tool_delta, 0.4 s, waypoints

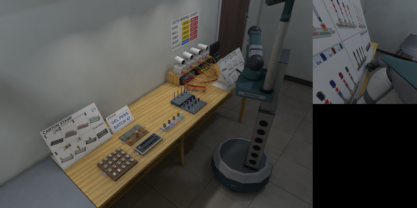R 749 1211 1980, -33 88 33, 72 2 69, 96, tips 14 -12 123, 21 106 124, 4 106 125. Base. Camera 1243, -4 59 81, 100 6 0

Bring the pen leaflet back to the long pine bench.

R529498516500508500500t502500500i500500500m500500500
